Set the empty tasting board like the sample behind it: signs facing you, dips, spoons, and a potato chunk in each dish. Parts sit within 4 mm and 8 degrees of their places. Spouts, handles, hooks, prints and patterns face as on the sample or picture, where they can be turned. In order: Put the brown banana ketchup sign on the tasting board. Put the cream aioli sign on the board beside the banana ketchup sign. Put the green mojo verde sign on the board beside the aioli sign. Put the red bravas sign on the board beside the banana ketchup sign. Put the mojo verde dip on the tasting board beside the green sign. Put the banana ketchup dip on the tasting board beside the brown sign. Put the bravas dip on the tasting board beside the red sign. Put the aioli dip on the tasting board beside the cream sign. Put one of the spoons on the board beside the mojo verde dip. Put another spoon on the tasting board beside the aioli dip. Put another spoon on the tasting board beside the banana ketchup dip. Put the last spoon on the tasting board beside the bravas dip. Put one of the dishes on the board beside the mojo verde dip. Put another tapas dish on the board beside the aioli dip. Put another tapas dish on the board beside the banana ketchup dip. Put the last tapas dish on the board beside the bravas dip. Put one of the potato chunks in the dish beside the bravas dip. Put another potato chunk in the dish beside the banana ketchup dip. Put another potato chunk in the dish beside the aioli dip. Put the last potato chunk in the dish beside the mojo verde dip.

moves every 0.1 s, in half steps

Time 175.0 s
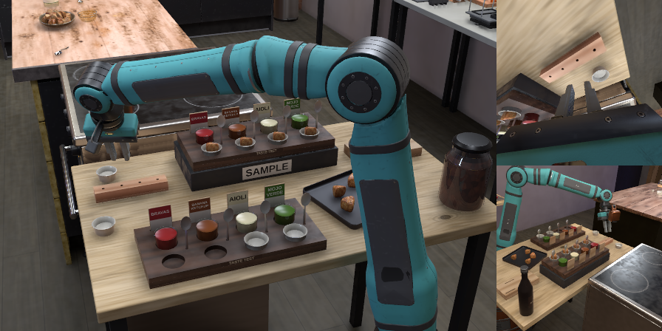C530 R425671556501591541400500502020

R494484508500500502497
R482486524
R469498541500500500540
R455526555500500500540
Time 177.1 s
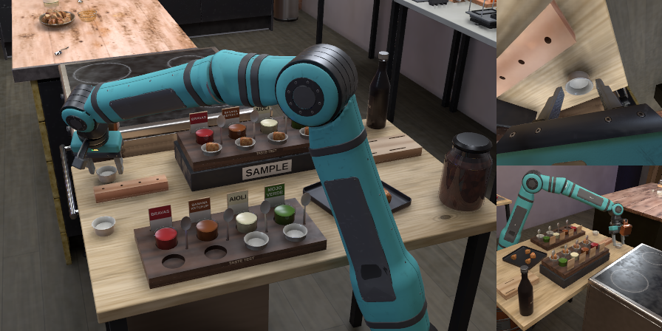C530 R411690573501591541400500502060

hold
R502500500500500502497
R502498500
R502496500500500500497
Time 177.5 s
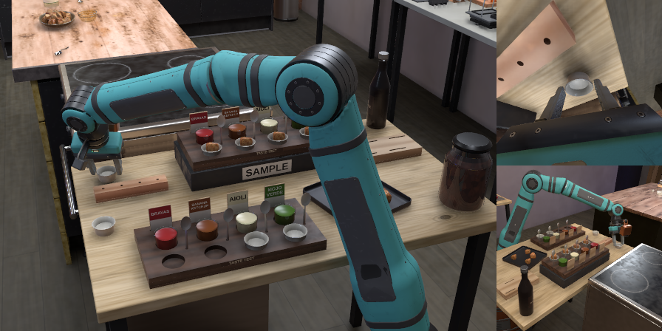C530 R411691573501591541400500502055

hold
R502498498500500500497
hold
R502498500500500500497
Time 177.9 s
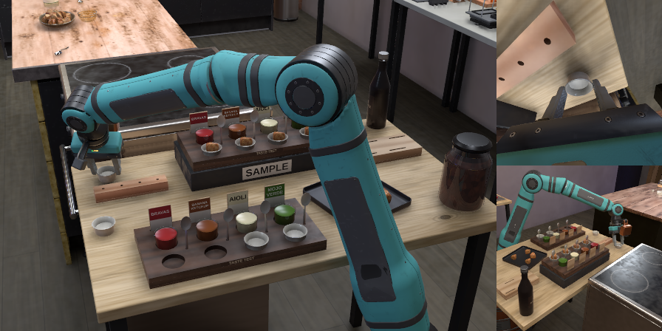C530 R411690573501591541400500502050

R502496500
R502486500
R506470496
R518446482
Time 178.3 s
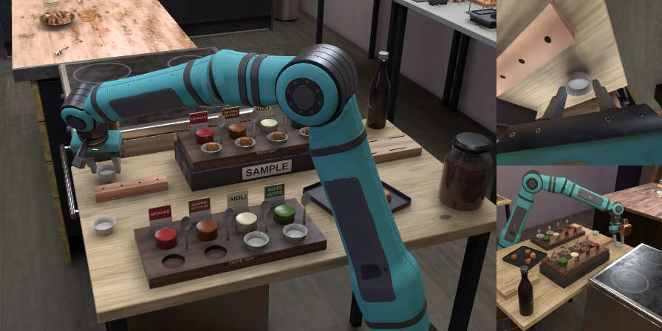C530 R411689573501591541400501502049

R531428463
R553424439
R566434423
R578448412
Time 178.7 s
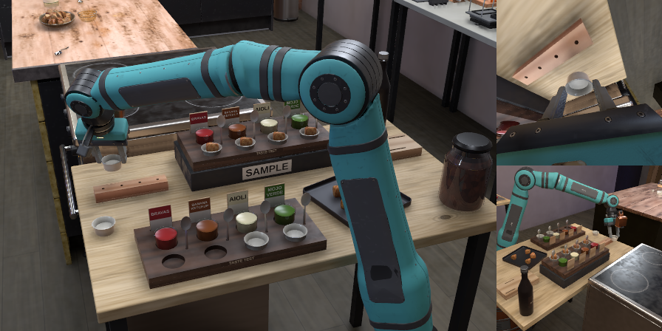C530 R419677563501591541400500502049

R580456408
R582462404
R584464404500500500500
R584466402
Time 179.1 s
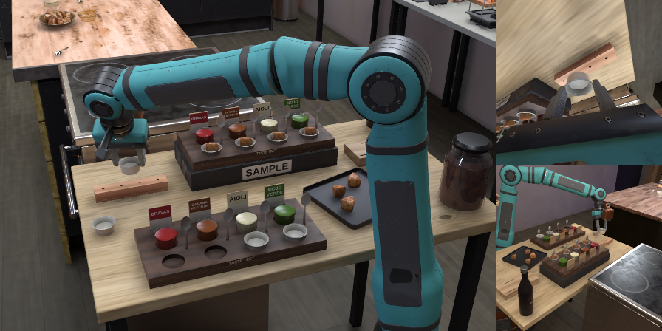C530 R434670546501591541400500502049

R584468402
R582468402
R582468404
R584468404
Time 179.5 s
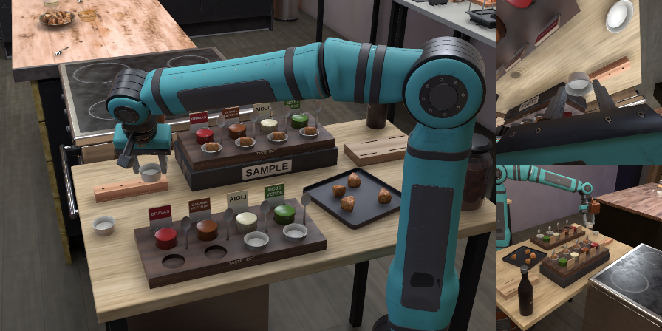C530 R448664529501591541400500502049

R584468402
R584470402
R584472402
R586474404
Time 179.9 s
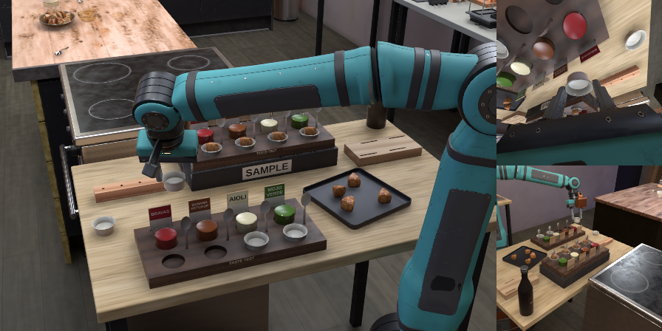C530 R463659511501591542400500502049

R586476404
R580486413
R569502423
R553536441
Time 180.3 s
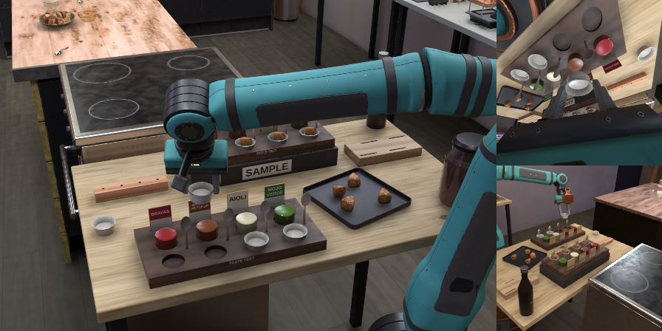C530 R478657496500591542400500502049

R537570459
R522592476
R512596486
R506576492
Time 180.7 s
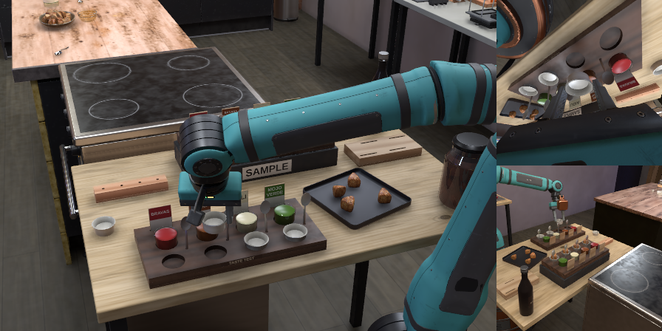C530 R483672490501591541400500502049

R504552496
R502524498
hold
hold
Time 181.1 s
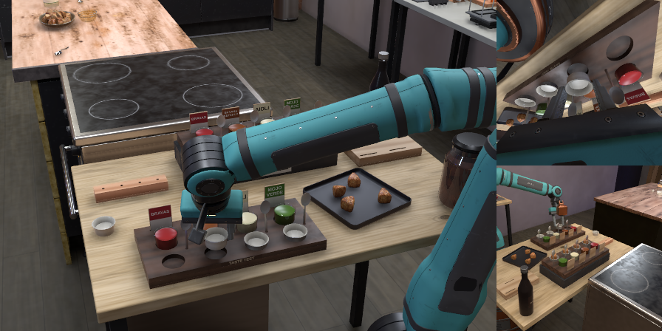C530 R483679490501591541400500502049

hold
hold
hold
R500498498
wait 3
R502506498
R502516498
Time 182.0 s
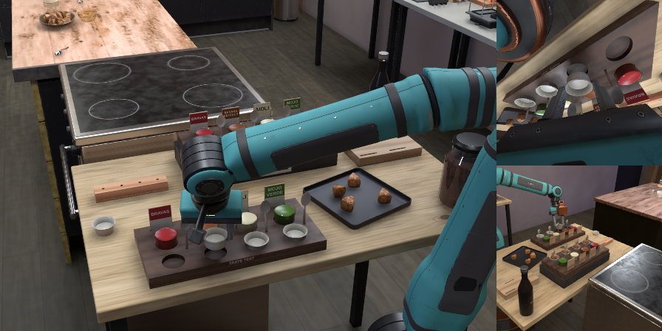C530 R483679490501591541400500502049

R500526498
R500532498
R502530498
R502524498
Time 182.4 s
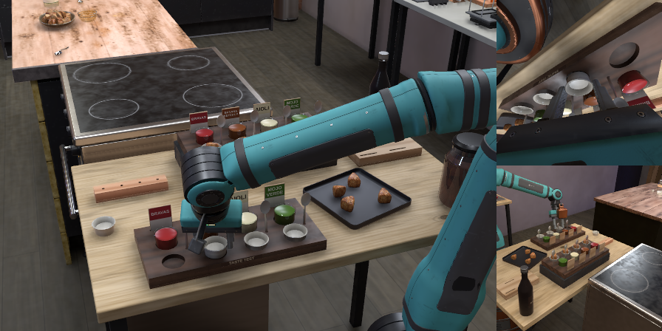C530 R483685490501591541400500502049

R502512498
hold
hold
R502498498500500500512
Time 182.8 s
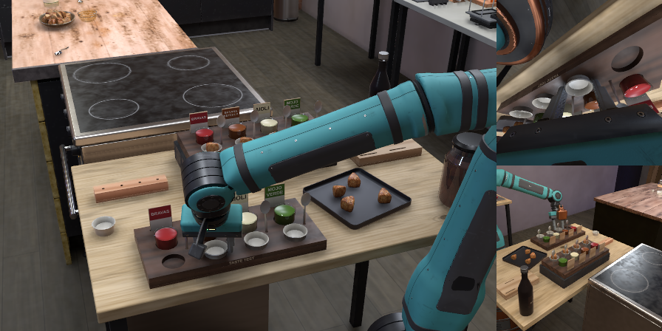C530 R483687490501591541400500502049

hold
hold
hold
hold
hold
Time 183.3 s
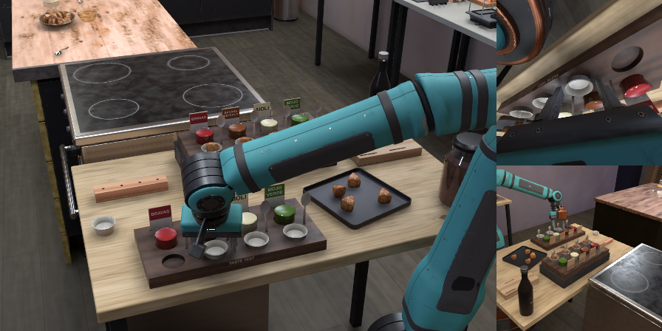C530 R483687490501591541400500502061

R502486500
R502472500
R506442498
R508418496500502500500
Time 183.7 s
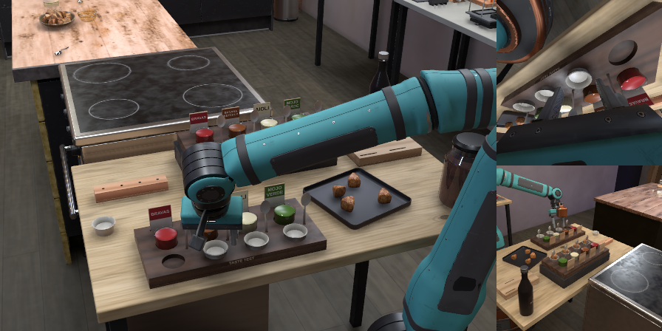C530 R483680490501591541400500502061

R504402496
R492400500500504500500
R466416511500506500500
R441436522500508500503
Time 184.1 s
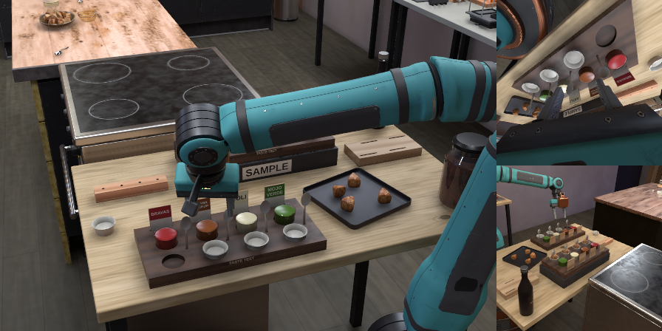C530 R480664490502591540400500505061

R411466534500508500500
R394488542500508500500
R387506546500506500500
R387514545502506500500
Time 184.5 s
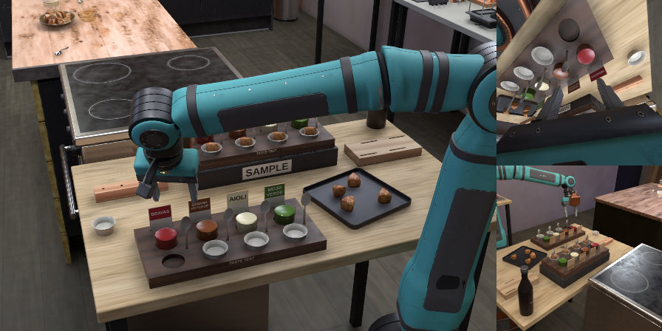C530 R461662498504592540400501509064

R388520546502508502500
R390526545502508502500
R391530547500508502500
R393534546500506500500
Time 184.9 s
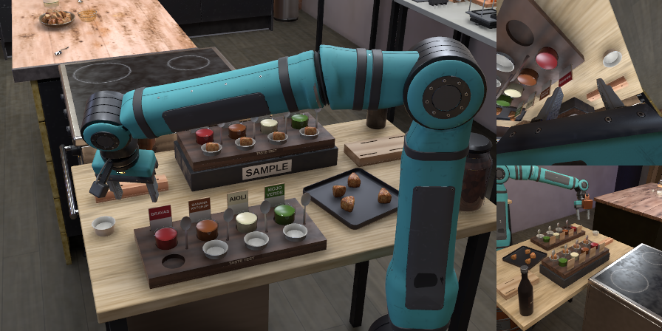C530 R441667507506592540401500515064

R398544547502506502500
R408554548502506502500
R426566540502506502500
R443570532
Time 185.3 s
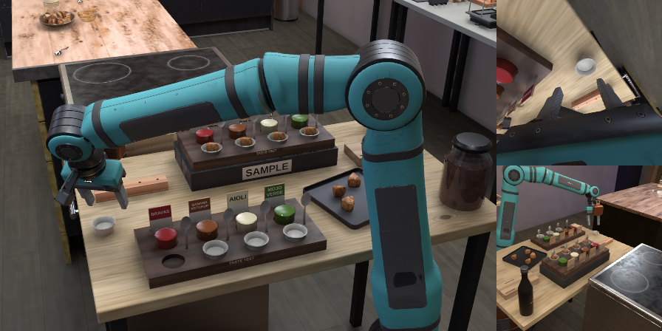C530 R426676514508591540402500518064

R467560518500502500500
R487542509
R500520500
hold
